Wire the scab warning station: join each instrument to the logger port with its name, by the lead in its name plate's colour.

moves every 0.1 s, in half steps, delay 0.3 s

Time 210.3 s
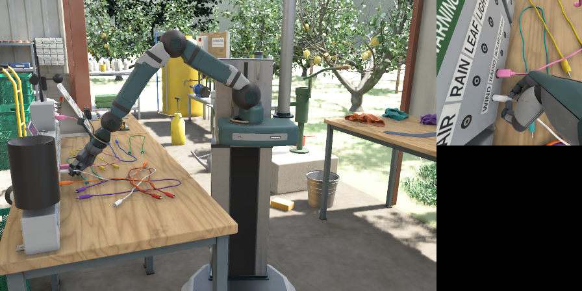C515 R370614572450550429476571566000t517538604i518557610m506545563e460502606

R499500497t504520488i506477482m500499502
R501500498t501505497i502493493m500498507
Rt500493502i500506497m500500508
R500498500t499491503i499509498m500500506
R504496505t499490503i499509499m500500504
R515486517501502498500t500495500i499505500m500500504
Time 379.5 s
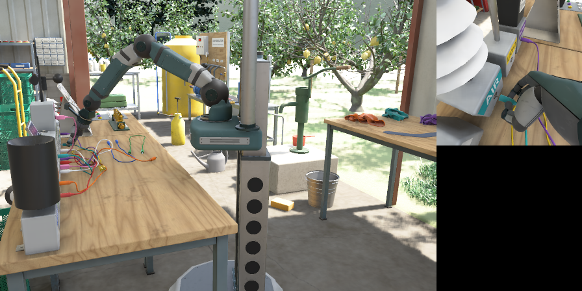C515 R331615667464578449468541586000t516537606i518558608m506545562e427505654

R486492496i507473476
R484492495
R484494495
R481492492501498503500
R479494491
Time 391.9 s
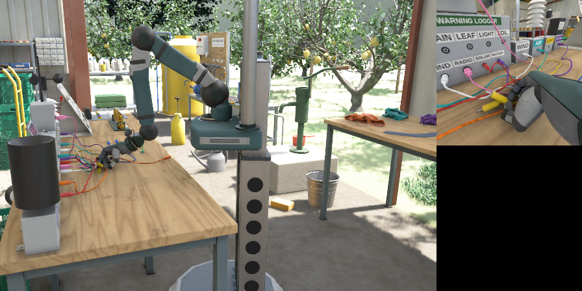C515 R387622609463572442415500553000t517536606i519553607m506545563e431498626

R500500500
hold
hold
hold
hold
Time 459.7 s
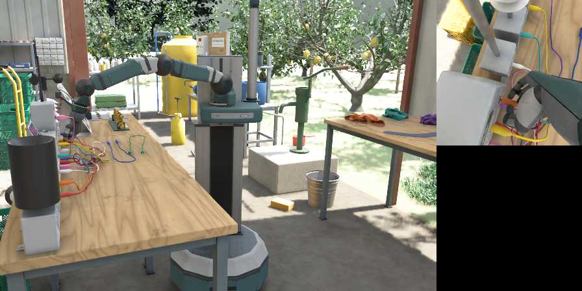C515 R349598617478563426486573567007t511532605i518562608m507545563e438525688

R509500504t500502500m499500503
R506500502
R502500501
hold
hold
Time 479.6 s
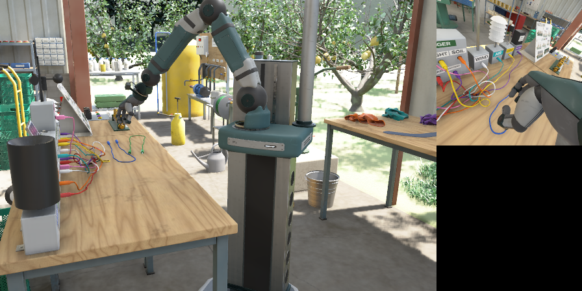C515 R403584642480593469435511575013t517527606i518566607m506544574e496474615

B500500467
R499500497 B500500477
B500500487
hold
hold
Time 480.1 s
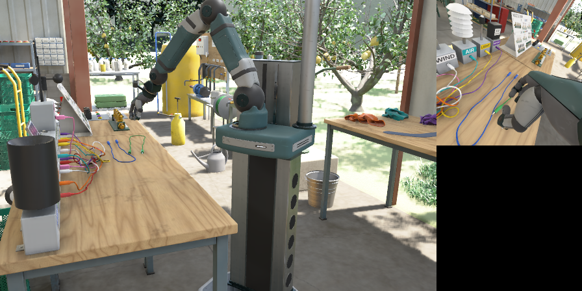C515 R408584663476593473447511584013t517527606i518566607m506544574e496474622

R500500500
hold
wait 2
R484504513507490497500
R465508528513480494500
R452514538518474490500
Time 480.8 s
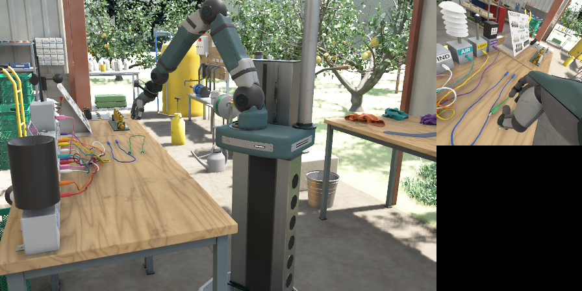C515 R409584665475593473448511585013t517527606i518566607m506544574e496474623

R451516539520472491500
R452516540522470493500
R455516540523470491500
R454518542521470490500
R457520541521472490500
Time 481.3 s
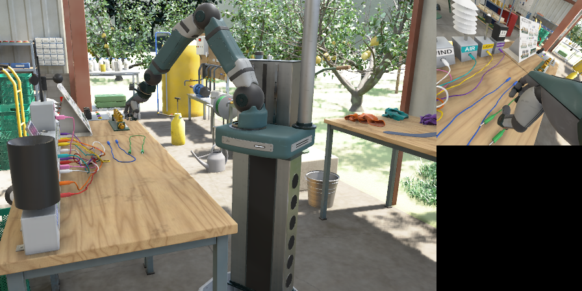C515 R401587671485597480435505576013t517527606i518566607m506544574e489479627

R458520542522472493500
R459520540522472493500
R459522540523472491500
R462524540521472490500
R464526541521472490500
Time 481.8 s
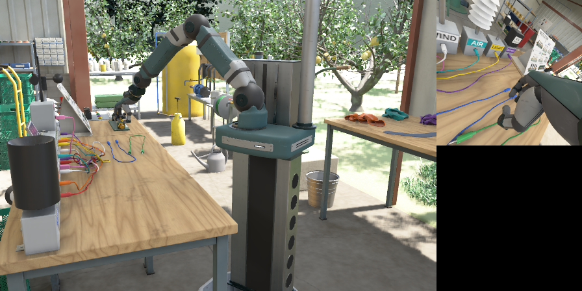C515 R390591682496600496418499557013t517527606i518566607m506544574e479488634

R465526539523472491500
R468526539523470491500
R468526539523472491500
R470526538523472491500
R472528536523472491500
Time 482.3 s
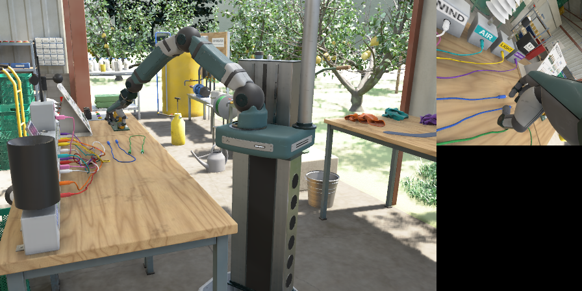C515 R380598693504599515406499534013t517527606i518566607m506544574e471499640

R472528536522472488500
R473528535522472488500
R475528534523472491500
R479526532523474491500
R481524529520476491500
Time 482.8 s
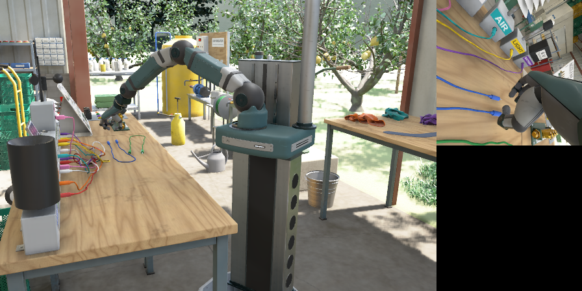C515 R373604704507593536401504510013t517527606i518566607m506544574e465512644

R485522523517480492500
R488518518513484494500
R491512513510488495500
R495506508507492497500
hold
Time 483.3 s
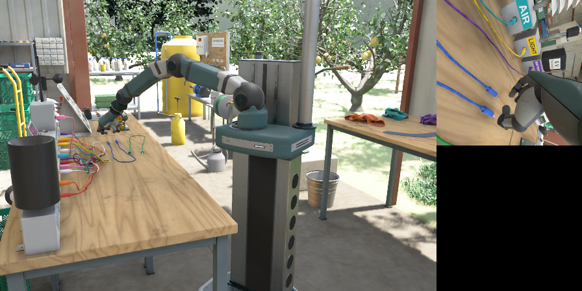C515 R367611712505585553401513489013t517527606i518566607m506544574e461524648

hold
hold
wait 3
R500508486506498509500
R501516472511496517500
R504522464515496521500
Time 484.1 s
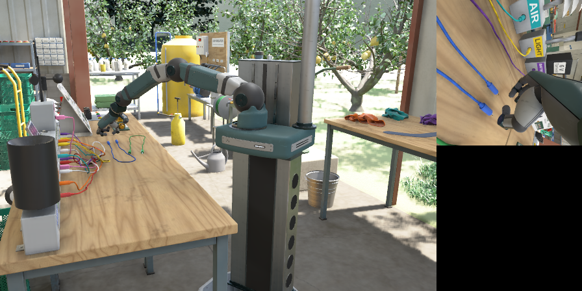C515 R366612715504582557403516484013t517527606i518566607m506544574e460528648

R503526466512496522500
R502530475509498515500
R501530484505498510500
R502528494
R501524498
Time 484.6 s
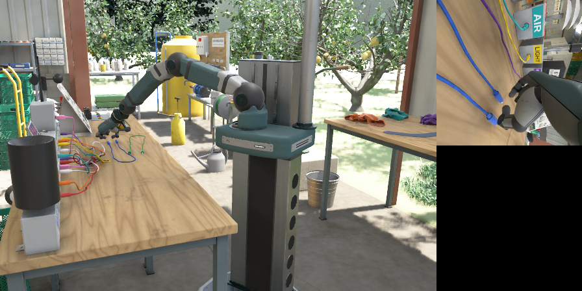C515 R366616709491577564402504482013t517527606i518566607m506544574e460522646

R500512500
hold
Rt501505500i500496500
hold
Ri501496500
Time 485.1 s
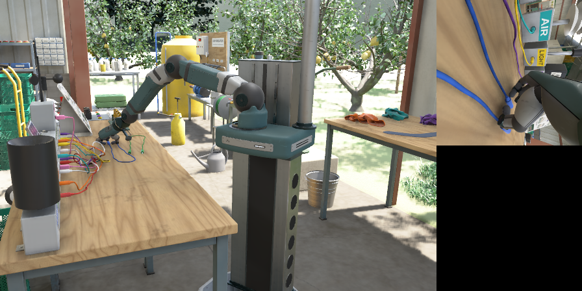C515 R366622707488574566402500482013t517527606i518566607m506544574e459525646

Ri501495500
hold
Rt500502500i500496500
Rt500503500i500496500
Ri500496500
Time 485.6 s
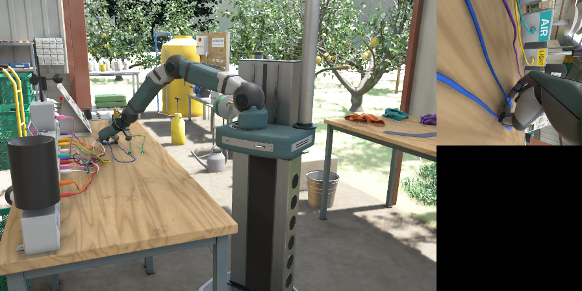C515 R366622707488574566402500481006t517532606i518562607m506544574e459525646

Rt500500499i500498499
Rt501503498i501496498m500500498
Rt501505497i501494497m500500497
Rm500500497
Rm500500497
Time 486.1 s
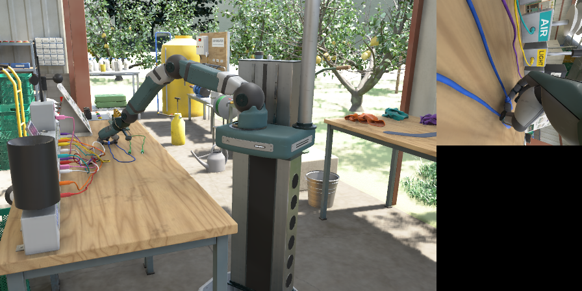C515 R366622707487574566402500481003t517533607i518558608m506544574e459525645

Rm500500497
Rm500500497
Rm500500497
R500498500t501508497i502491496m500500497
R500476500t502518490i504483489
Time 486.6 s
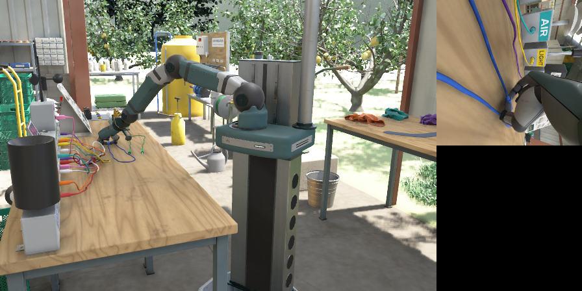C515 R366622707487574566402500481002t518534606i518558608m507544569e459525646

R499450497501498498500t503525483i505476482m500501498
R502422482505492496500t503522486i505479485m500500497
R505410463510484492500t502518489i504482488m500500497
R508408443516478487500t502515492i503485491m500501497
R513414432520472484500t502518489i504483488
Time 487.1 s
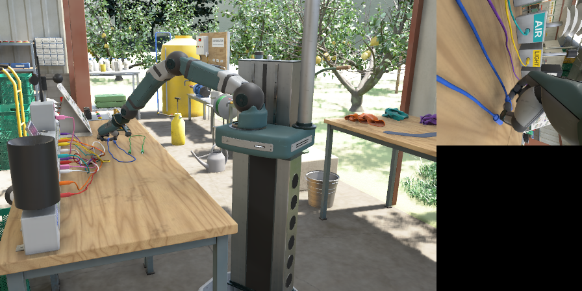C515 R366615706487574566402501480002t518534606i519558608m507544565e460521645

R519422427520470484500t503521487i505480486m500501500
R523428424520470484500t503524484i505478483
R527434422520470484500t504526482i506476481
R530440421520468484500t504528479i507474478
R532450421520468484500t504529477i507473476
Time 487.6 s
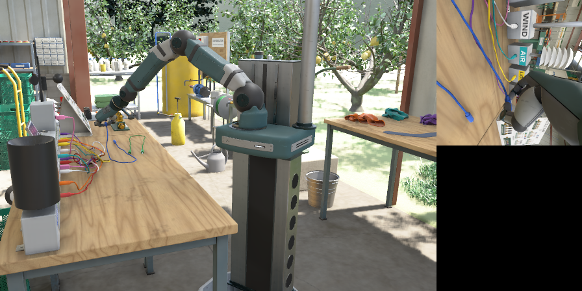C515 R369593691480565573409516461002t518534606i518557609m507545562e467501635

R534458422521468485500
R536468423520468487500
R534476422520468487500
R534486422520468487500
R533492424519468489500
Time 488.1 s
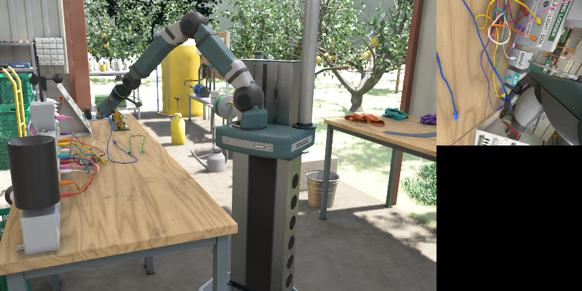C515 R376580671467554577426536443002t518535607i518558609m507546562e477485624

R535498425519468489500
R534500426519468489500t503526480i506474479
R532502425521466490500
R532502425520466491500i506474478
R532502425518466490500t502523483i505477481m500500499
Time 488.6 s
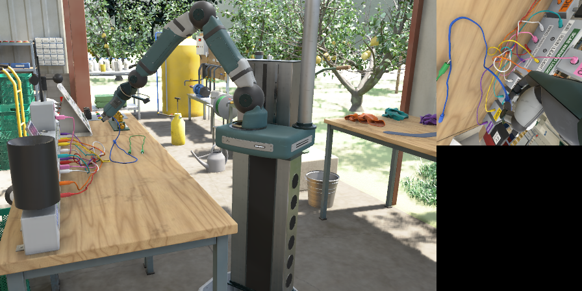C515 R385576651450545574449554433002t518535607i518558609m507546562e486477616

R531500427518468490500t502520486i504480485m500500498
R531500427519466493500t501516490i503483489
R531502427519466493500t501514491i503485490
R531502427518466495500m500500501
R527502429518466495500t501516490i503483488
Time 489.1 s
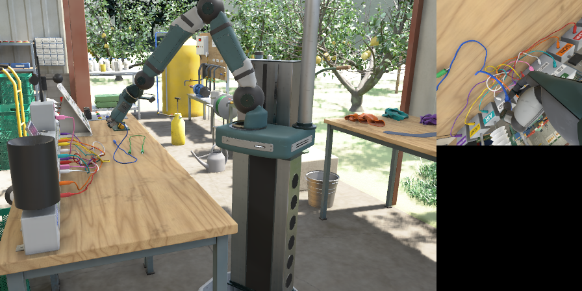C515 R392576632432537564474569432002t518535607i519558609m507546561e494473609

R520504429519464496500i504484489
R507508426518464495500t502518489i504482487
R486516422517464496500t503520487i505480485
R463524421517466496500t503523484i505478482m500500501
R439534425511472498500t504526482i506475480
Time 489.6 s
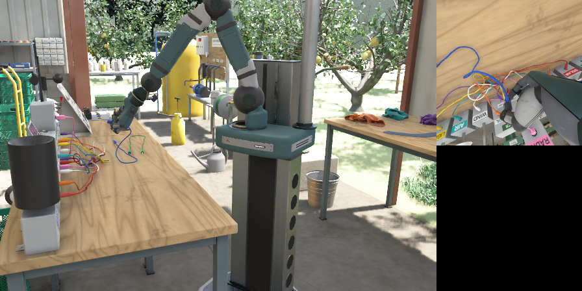C515 R398577614417531546497580440002t517535606i518558609m507546562e500470605

R423542431508478498500t504528479i507474477
R417548437506484499500t505529477i507473475
R421550442504486501500
R430550450502490501500
R440548461502494501500
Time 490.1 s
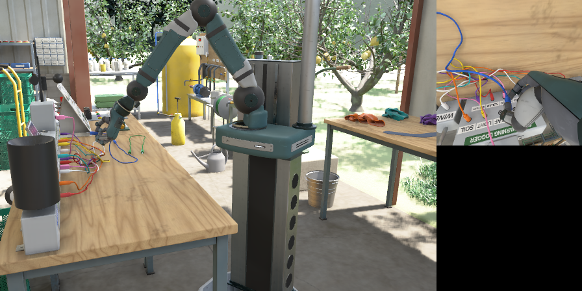C515 R385585595408529527513586451002t518535607i518558609m507546563e488476599

R454540472500496500500
R467530481
R483516489
Rt502526480i506475479m500500499
Rt501522484i505478483m500500498
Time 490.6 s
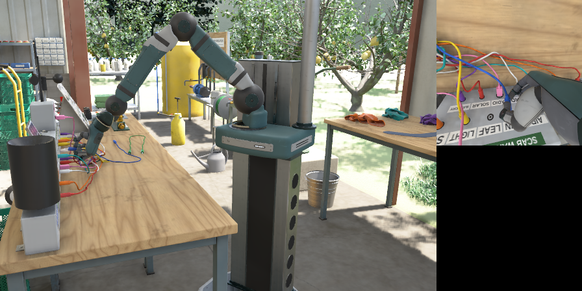C515 R369596585407529521516587454002t519535607i518558609m507546563e471488594

Rt500519487i504481486m500501497
Rt499515490i503484489m500500499
Rt500514491i503485490
hold
Rm500500502
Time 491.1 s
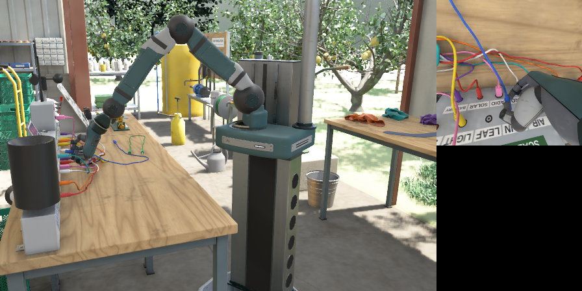C515 R368598584407529521516587453002t519535607i519558609m507546560e469491594

hold
hold
R497500498501498498500
R495498497505496496500
R494498494506494494500
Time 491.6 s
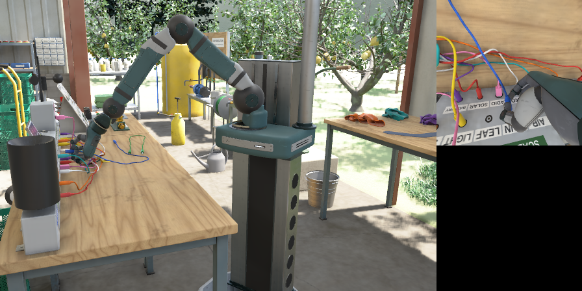C515 R368598584407529521516587453002t518534606i518557609m507546562e469491593

R494498494504494493500
R493500496
R491502499
R491502499500500500500
R492500497
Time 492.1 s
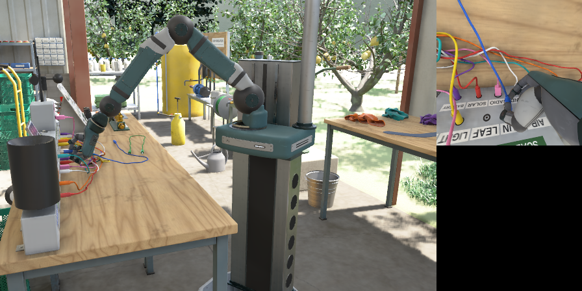C515 R367598583407532519521588457002t518534606i518557609m507546562e469491593

R496498495t502516491m500499500
R497496491500498500500t502517490i504483489
R498494489t502520488i504481487
R499496490
R501494491499498502500
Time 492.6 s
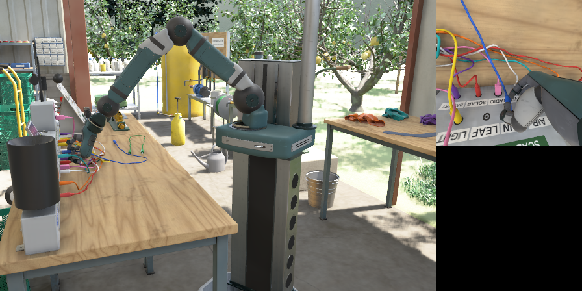C515 R365598583407532519522588457002t518534606i518557609m507545563e468492593

R499494490t502523485i505478484
Rt502526482i505476481
Rt503528480i506474479
Rt504530477i507472476
hold
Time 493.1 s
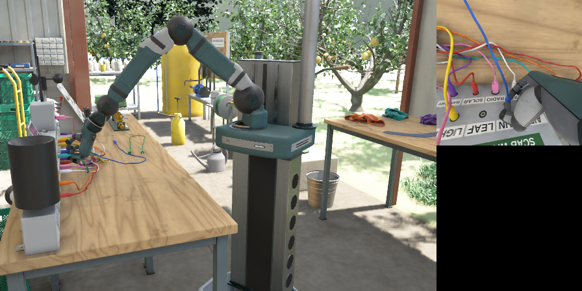C515 R365597581407532517522588457002t519534606i519557609m507545562e468491592

Ri507472475
Rt503530476i507471475
hold
hold
R495498497
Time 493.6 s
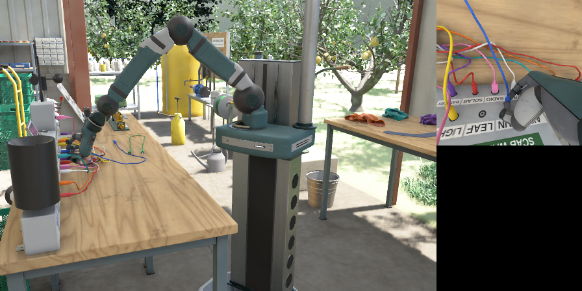C515 R365596581407532517522588457001t519535607i518558609m507545562e468491592

R492496495
R488496492
R485496493
R486498496
R484498495
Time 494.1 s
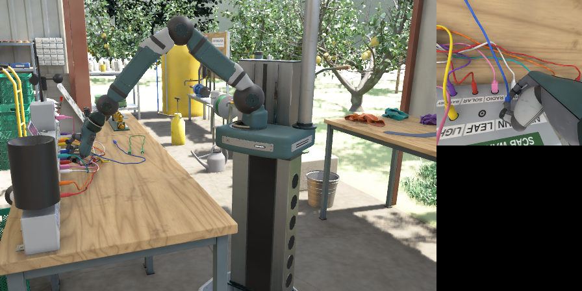C515 R365596580407532517522588457001t519535607i519558609m507545562e468491592

R481498492
R478498493
R476500496
R478502500500500500500t504521484i505477483
R482498505t504520486i505479485m500500501
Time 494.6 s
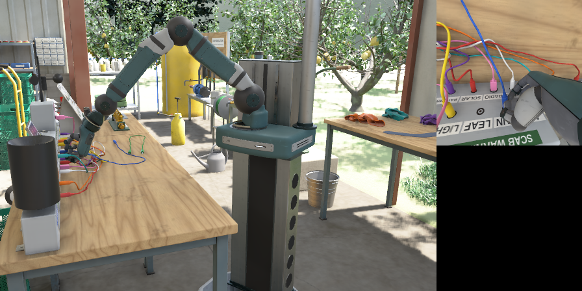C515 R364596578407532517522588458000t518542603i519554606m506545562e468492592

Ri505478484
Rt504520486i505479485
Ri505478484m500500501
Rt504521485i505478483
R486498507t503519487i505479485
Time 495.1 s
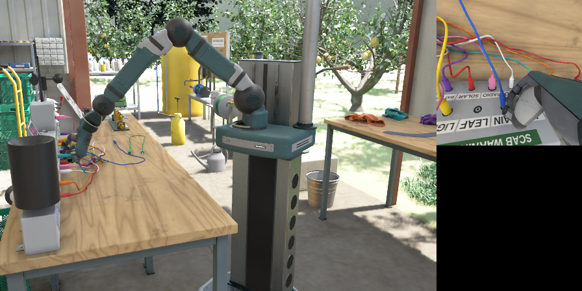C515 R363596577407532516523588459000t518543604i519552606m506545563e467493591

R496500507499502502500t503517488i504481487m500500501
R506500506500500500500t503514490i504483489m500500502
R515500507t502513492i503485491
R524498511t502510493i503488492m500500503
R535498513t502511493i503488492
